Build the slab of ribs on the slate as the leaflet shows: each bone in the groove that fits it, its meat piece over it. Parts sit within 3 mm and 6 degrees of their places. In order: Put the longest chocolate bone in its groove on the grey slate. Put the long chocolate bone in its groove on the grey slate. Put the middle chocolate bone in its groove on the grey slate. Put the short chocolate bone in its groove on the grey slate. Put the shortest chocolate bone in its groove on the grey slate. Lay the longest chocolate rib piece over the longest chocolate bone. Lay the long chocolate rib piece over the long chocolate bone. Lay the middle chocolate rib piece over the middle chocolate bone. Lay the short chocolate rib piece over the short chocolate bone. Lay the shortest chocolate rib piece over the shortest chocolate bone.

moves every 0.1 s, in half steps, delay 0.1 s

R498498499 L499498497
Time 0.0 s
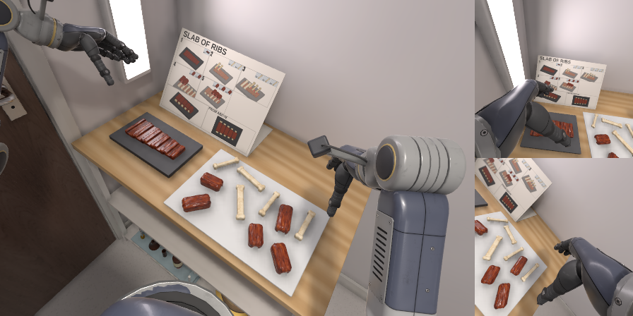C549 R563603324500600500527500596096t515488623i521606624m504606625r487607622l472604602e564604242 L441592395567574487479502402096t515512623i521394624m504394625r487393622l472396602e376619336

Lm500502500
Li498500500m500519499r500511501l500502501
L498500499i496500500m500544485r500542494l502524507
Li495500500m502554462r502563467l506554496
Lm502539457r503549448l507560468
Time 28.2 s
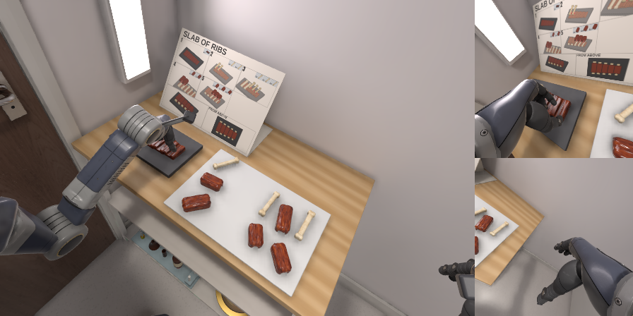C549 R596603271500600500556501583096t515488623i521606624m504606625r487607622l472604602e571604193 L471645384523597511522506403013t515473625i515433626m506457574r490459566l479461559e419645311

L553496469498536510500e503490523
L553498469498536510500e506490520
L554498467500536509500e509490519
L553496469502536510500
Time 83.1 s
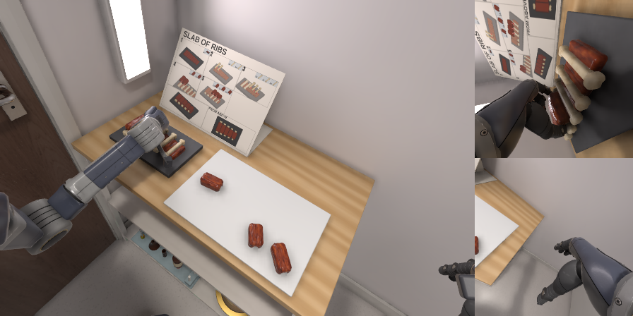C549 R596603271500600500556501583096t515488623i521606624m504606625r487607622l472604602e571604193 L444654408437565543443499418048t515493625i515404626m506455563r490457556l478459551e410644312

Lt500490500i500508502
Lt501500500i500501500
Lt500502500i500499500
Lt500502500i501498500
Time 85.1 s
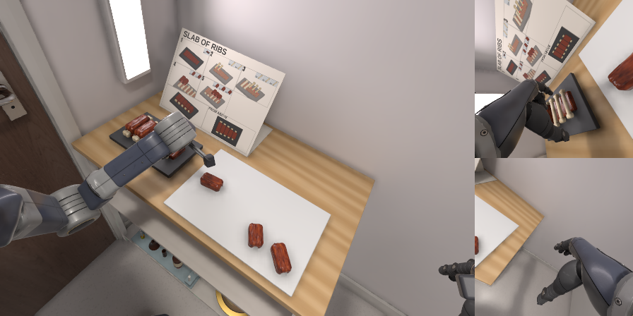C549 R596603271500600500556501583096t515488623i521606624m504606625r487607622l472604602e571604193 L476644378459590516463500407060t515504624i515402625m506456574r490460565l478460559e427639321

L574494428490484474500
L572498427491484472500
L569498428491484472500e539496491
L569498428493484473500e539496491
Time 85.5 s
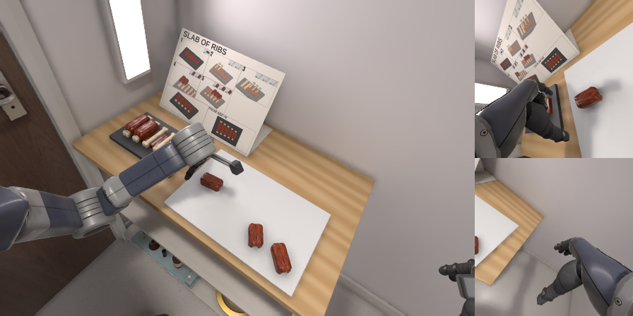C549 R596603271500600500556501583096t515488623i521606624m504606625r487607622l472604602e571604193 L491643363475597507473500404060t515504624i515402625m506456574r490460566l479461559e434639320

L571500429493484471500
L571502429493484471500
L571502429495484472500
L571504429496484470500
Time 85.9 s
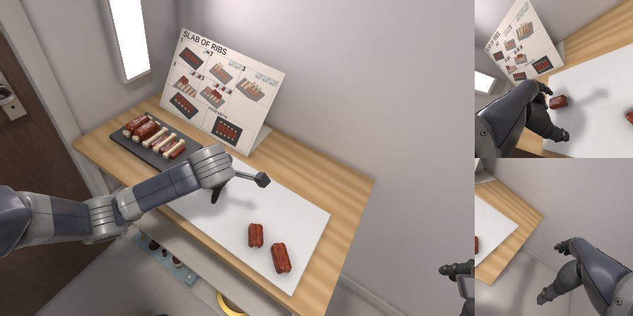C549 R596603271500600500556501583096t515488623i521606624m504606625r487607622l472604602e571604193 L510644345498600500487500401060t515504624i515402625m506456574r490460566l479461559e445639315

L570504426497484468500
L570506426499484469500
L570508426500482470500
L570510426499482469500e527498475
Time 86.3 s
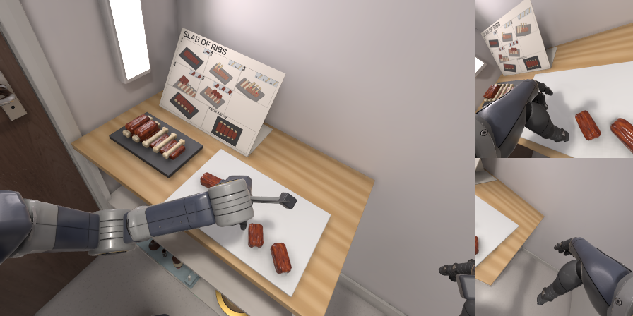C549 R596603271500600500556501583096t515488623i521606624m504606625r487607622l472604602e571604193 L527645329522598500500500400060t515504624i515402625m506456574r490460566l479461559e452640307

L569512428499484467500e524496476
L567516429502484466500
L560520435503484469500
L549524443504484471500
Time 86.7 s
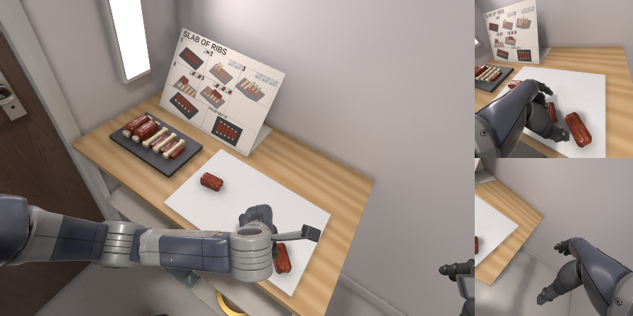C549 R596603271500600500556501583096t515488623i521606624m504606625r487607622l472604602e571604193 L543649313544590505512500401060t515504624i515402625m506456574r490460566l479461559e457639301

L535524461503488477500
L515524481
L503518493
L498508499
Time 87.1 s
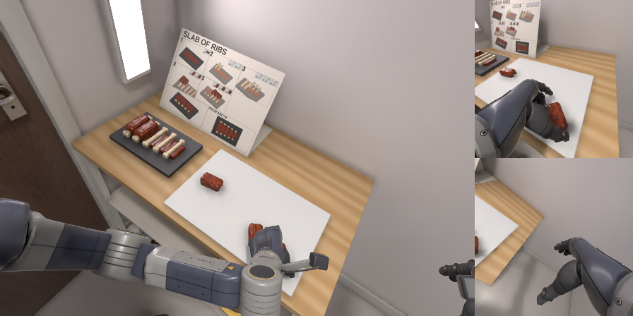C549 R596603271500600500556501583096t515488623i521606624m504606625r487607622l472604602e571604193 L549653308552585509518500402060t515504624i515402625m506456574r490460566l479461559e458639298

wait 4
L497498501
hold
hold
L497504501
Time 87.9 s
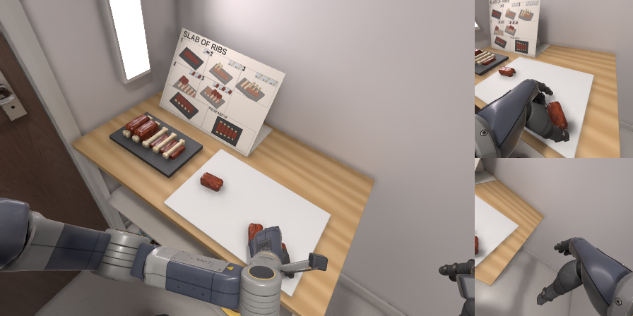C549 R596603271500600500556501583096t515488623i521606624m504606625r487607622l472604602e571604193 L549654308552585509517500402060t515504624i515402625m506456574r490460566l479461559e457640298

L497514501
L498524499
L496530498
L496528498
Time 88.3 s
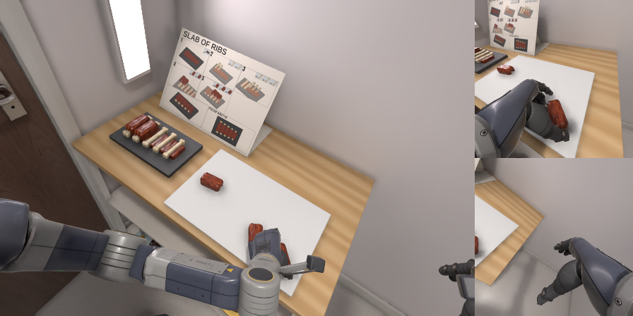C549 R596603271500600500556501583096t515488623i521606624m504606625r487607622l472604602e571604193 L549658308552585509517500402060t515504624i515402625m506456574r490460566l479461559e456640297

L497518501
L497508501
hold
hold
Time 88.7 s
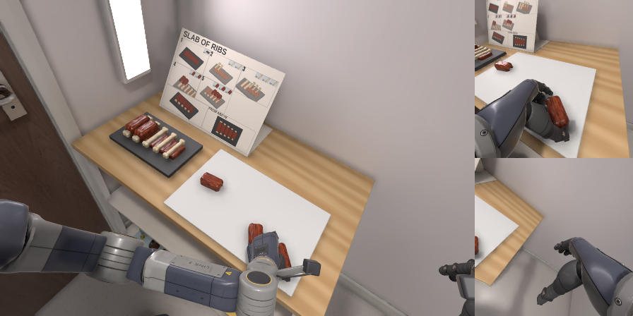C549 R596603271500600500556501583096t515488623i521606624m504606625r487607622l472604602e571604193 L549662308552585509517500402060t515504624i515402625m506456574r490460566l479461559e455641297

L498498499
Lt500496500i500505500
Lt500495500i500506500
Li500506500
Lt500496500i500506500
Lt500496500i500506500
Lt500496500i500506500
hold
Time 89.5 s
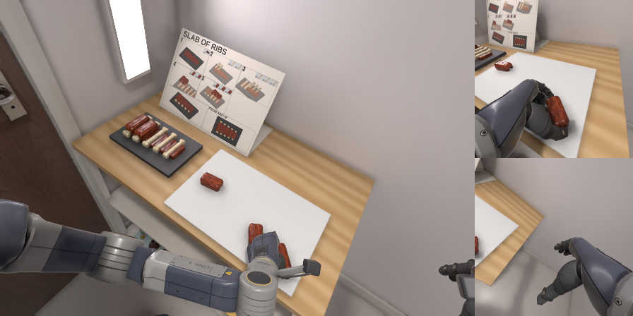C549 R596603271500600500556501583096t515488623i521606624m504606625r487607622l472604602e571604193 L549662308552585509517500402049t515498624i515412625m506456574r490460566l479461559e455641297

Lt500489500i500511500m500500498r500500498l500500498
Lt500481500i501519500m500500497r500500497
Lt501479500i502521499m500500497r500500497l500500497
Lt501477499i502522498m500500497r500500497
Lm500500497r500500497l501499498
Lm500500497r500500497l501499498
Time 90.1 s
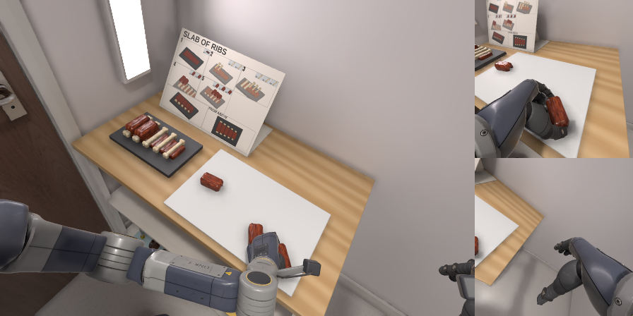C549 R596603271500600500556501583096t515488623i521606624m504606625r487607622l472604602e571604193 L549662308552585509517500402046t515496625i515414625m506456570r490460562l479460556e455641297

Lm500500497r500500497l500499498
hold
L498496499m500500497r500499497l500500498
L498486499
L494472504t502478499m500499497l500499498
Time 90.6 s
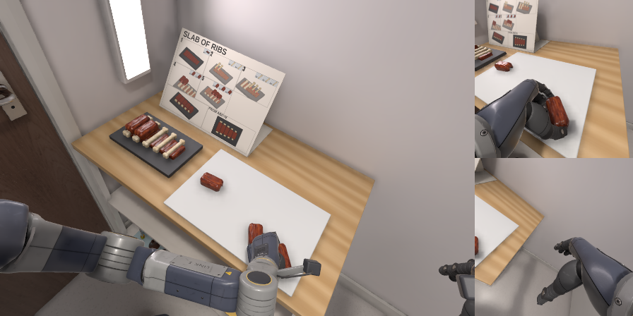C549 R596603271500600500556501583096t515488623i521606624m504606625r487607622l472604602e571604193 L549661308552585509517500402046t515496625i515414625m506456565r490459557l479459553e455641297

L478456519500502500500
L459446539500506500500r499499499l500499499
L441454555500512500500
L429464567501516498500e432524516
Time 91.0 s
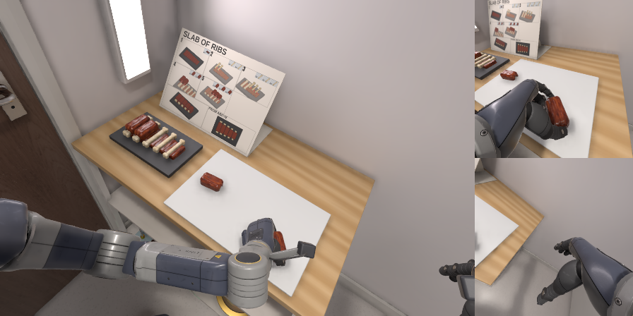C549 R597603271499600500556501583096t515488623i521606624m504606625r487607622l472604602e571604193 L543652314552585507514500401047t515496625i515414625m506455563r490458556l478458551e453642299

L424470573501518498500r500498499
L423476575500516500500
L421482574500516500500
L421484574502516501500
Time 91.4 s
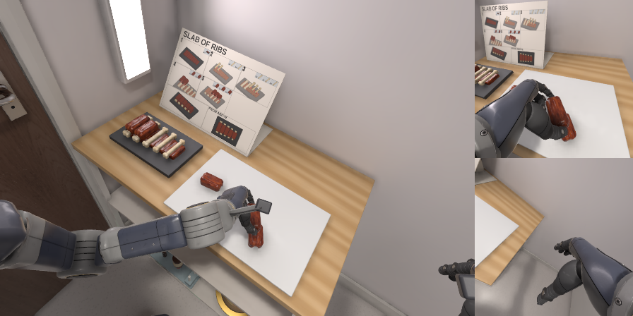C549 R596603271500600500556501583096t515488623i521606624m504606625r487607622l472604602e571604193 L527646330553585500501499400047t515496625i515414625m506455563r490457556l478458551e437647300

L420486576502516501500
L420490576500516500500
L420492576500516500500
L422492577500516500500
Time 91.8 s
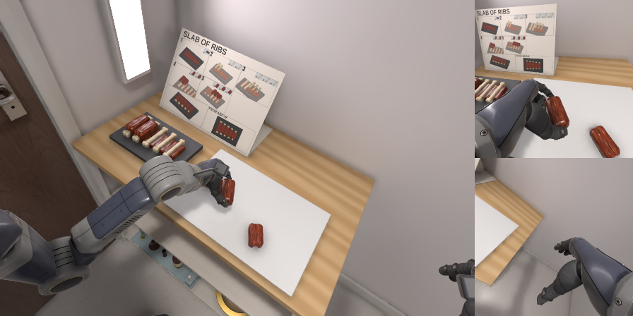C549 R596603271500600500556501583096t515488623i521606624m504606625r487607622l472604602e571604193 L507643349552585493487499401047t515496625i515414625m506455563r490457556l478458551e425650294

L423492575500516500500
L420494576502516501500
L420496576502516501500
L420498576500518500500
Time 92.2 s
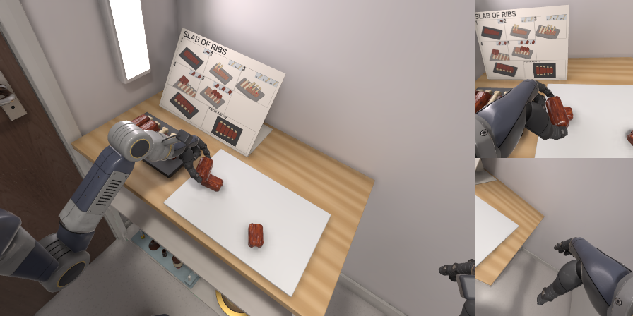C549 R596603271500600500556501583096t515488623i521606624m504606625r487607622l472604602e571604193 L493642364551585487476500403047t515496625i515414625m506455563r490457556l478458551e424650296

L421498574500518500500
L421498574500516500500e482482555
L420500576500516500500
L420502576500518500500
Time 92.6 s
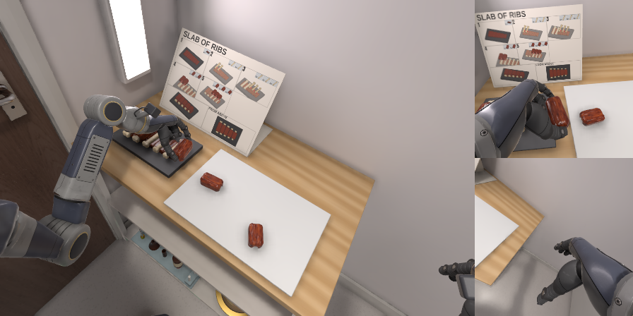C549 R596603271500600500556501583096t515488623i521606624m504606625r487607622l472604602e571604193 L473642383549585479462499407047t515496625i515414625m506455563r490457556l478458551e420645310

L423504575500518500500
L424508573502518501500
L428510569502518501500
L439514558500516500500
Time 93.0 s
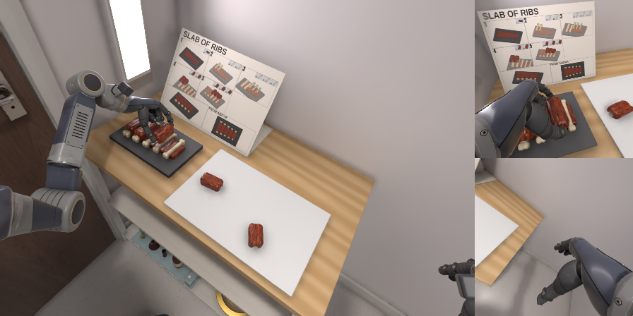C549 R596603271500600500556501583096t515488623i521606624m504606625r487607622l472604602e571604193 L457644399545585473449500414047t515496625i515414625m506455563r490457556l478458551e415637324

L460518537500510500500
L480518515502504501500
L494510504
hold
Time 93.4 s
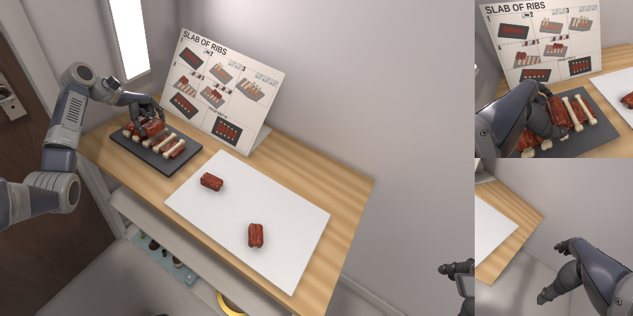C549 R596603271500600500556501583096t515488623i521606624m504606625r487607622l472604602e571604193 L451647405544585470444500417047t515496625i515414625m506455563r490457556l478458551e413634328

hold
hold
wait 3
L499500497
hold
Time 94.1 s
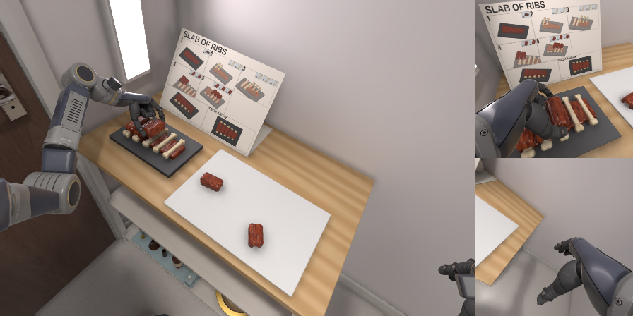C549 R596603271500600500556501583096t515488623i521606624m504606625r487607622l472604602e571604193 L451648405544585471445500417047t515496625i515414625m506455563r490457556l478458551e413634328

hold
hold
L501504498499500497500
L502510501
L502520501499498497500
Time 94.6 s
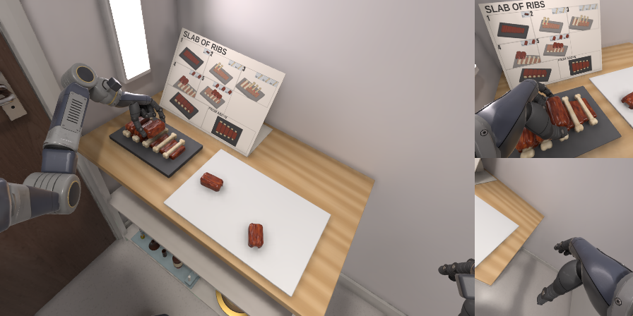C549 R596603271500600500556501583096t515488623i521606624m504606625r487607622l472604602e571604193 L451648404544585471445500417047t515496625i515414625m506455563r490457556l478458551e413634328

L501524498499498497500
L501522498
L498514499
hold
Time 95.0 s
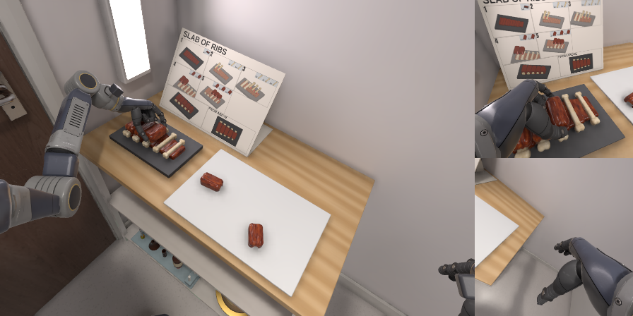C549 R596603271500600500556501583096t515488623i521606624m504606625r487607622l472604602e571604193 L452653405546584470446500416047t515496625i515414625m506455563r490457556l478458551e414636326

L498500499
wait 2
Lt500489500i500511500
Lt500499500i500500501
Lt500501500i500499500
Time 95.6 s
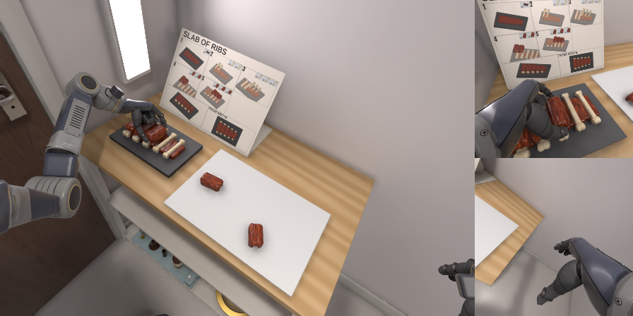C549 R596603271500600500556501583096t515488623i521606624m504606625r487607622l472604602e571604193 L452654405546584470446500416048t515497624i515413626m506455563r490457556l478458551e414636326

Lt500503500i500498500
Lt500503500i500497499
Lt500505500i500493500m500501503r500501502l500501501
Lt500503500m500500506r500504504l501502505
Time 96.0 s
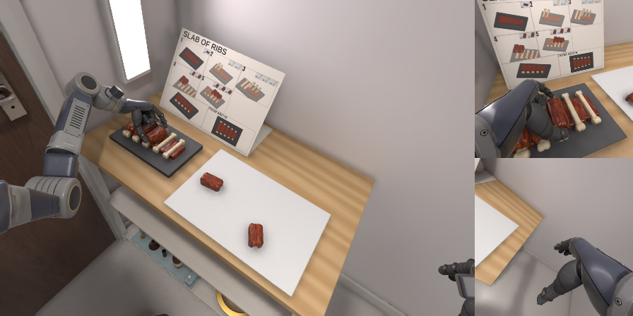C549 R596603271500600500556501583096t515488623i521606624m504606625r487607622l472604602e571604193 L452654405546584470446500416053t515500624i515410625m506455563r490457556l478458551e414636326

Lt500501500m500500506r500501505l500501503
L499492497t500499500m500500506r500501503l501502503
L499480497m500501505r500499504l501502503
L504470495501502503500m500501504
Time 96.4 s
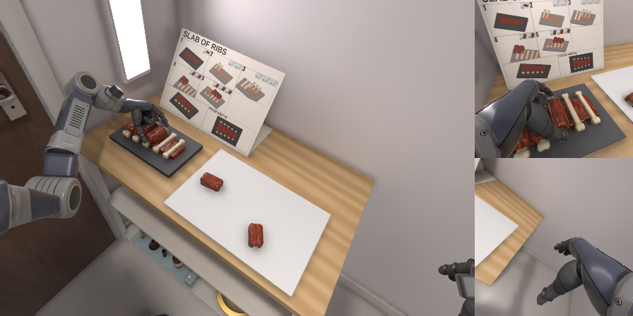C549 R596603271500600500556501583096t515488623i521606624m504606625r487607622l472604602e571604193 L452652405546584470446500416057t515502624i515404626m506456572r490459561l479461556e414635327

L514462489504508506500r500499503l500500502
L524464480508516512500r500500502
L528474475514522517500l500500501
L532484473517526521500r500501501l500500502
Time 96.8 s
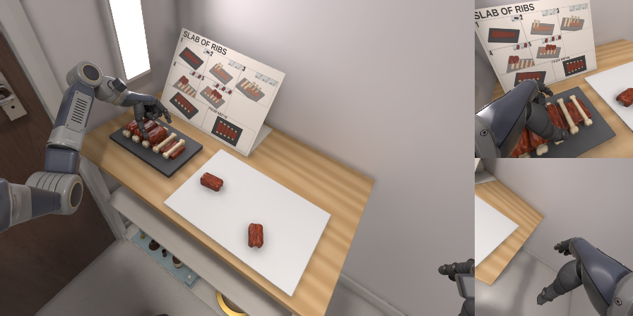C549 R596603271500600500556501583096t515488623i521606624m504606625r487607622l472604602e571604193 L456646402537588471439500421056t515502624i515404626m506457574r490459564l478461558e414634328

L535490472518526519500r500501501
L535492472519526517500r500501501
L533492471519528517500
L533492471519526517500
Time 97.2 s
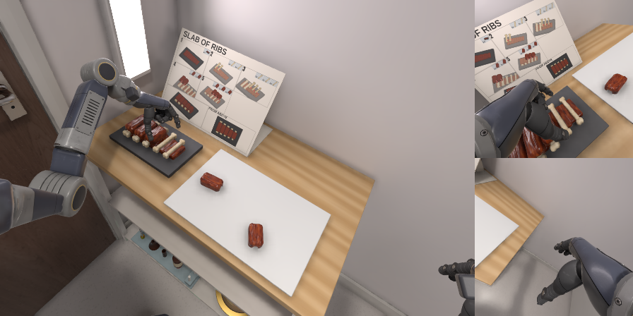C549 R596603271500600500556501583096t515488623i521606624m504606625r487607622l472604602e571604193 L463644395516597480422500437056t515502624i515404626m506457574r490460566l478461560e416635328

L535494470519526515500e502502496
L534496469522526514500
L531496470523526512500
L534498469524526511500
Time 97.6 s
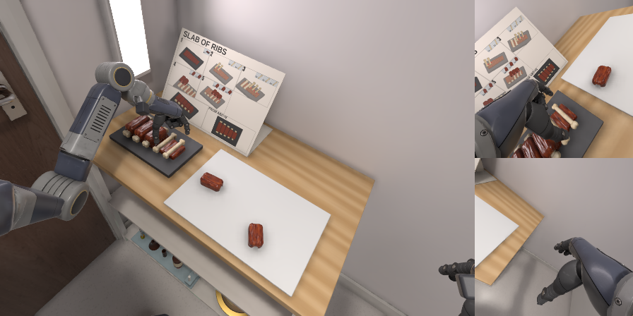C549 R596603271500600500556501583096t515488623i521606624m504606625r487607622l472604602e571604193 L471643389502600494411500454056t515502624i515404626m506457574r490460566l478461560e417636327

L534500469524526511500
L532500468525528509500
L532500468523528508500
L531500470524526506500
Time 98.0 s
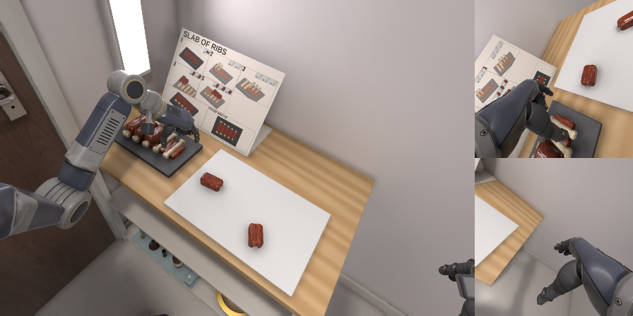C549 R596603271500600500556501583096t515488623i521606624m504606625r487607622l472604602e571604193 L477643384496599511404500471056t515502624i515404626m506457574r490460566l478461560e418638324

L530502467526526505500
L530504467527526503500
L529504469525526502500
L526506470525526502500
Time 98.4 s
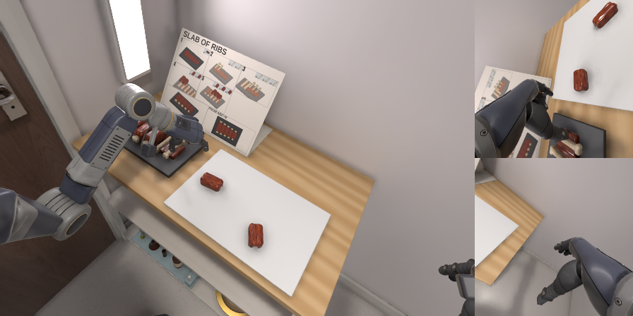C549 R596603271500600500556501583096t515488623i521606624m504606625r487607622l472604602e571604193 L485644377497594534400500493056t515502624i515404626m506457574r490460566l478461560e419641318

L526508470526526501500
L526508470525526498500
L526508470526526496500
L526510472526526496500
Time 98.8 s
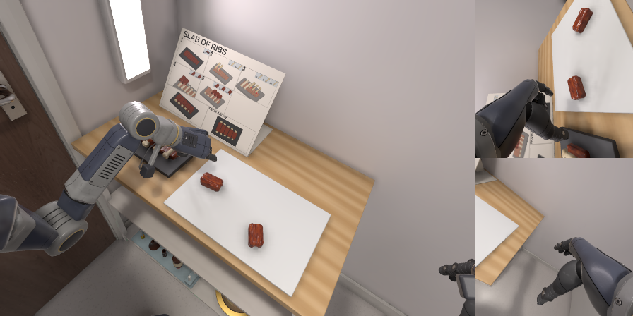C549 R596603271500600500556501583096t515488623i521606624m504606625r487607622l472604602e571604193 L492645371507586551401500513056t515502624i515404626m506457574r490460566l478461560e418645310

L523512473526526496500
L522514475525526494500
L522518475524526491500
L517518477524526491500
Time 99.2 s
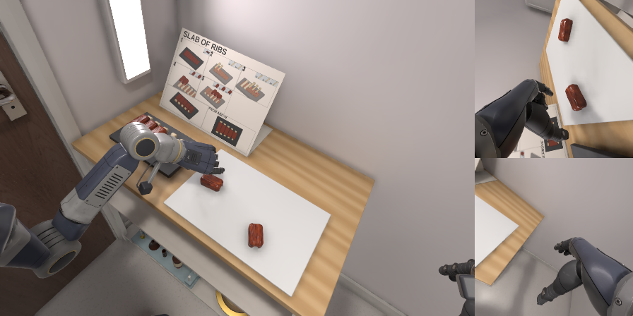C549 R596603271500600500556501583096t515488623i521606624m504606625r487607622l472604602e571604193 L497648367520575563405500530056t515502624i515404626m506457574r490460566l478461560e417648302

L513520480522524490500
L510524487517516492500
L505526494
L502522496
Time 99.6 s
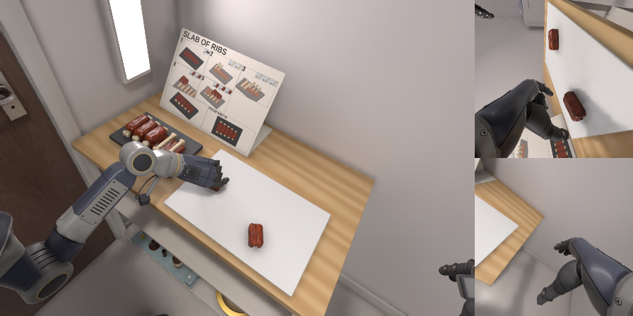C549 R596603271500600500556501583096t515488623i521606624m504606625r487607622l472604602e571604193 L501653363533564569410500544056t515502624i515404626m506457574r490460566l478461560e417651290

L499510497500502500500
hold
L496498500
hold
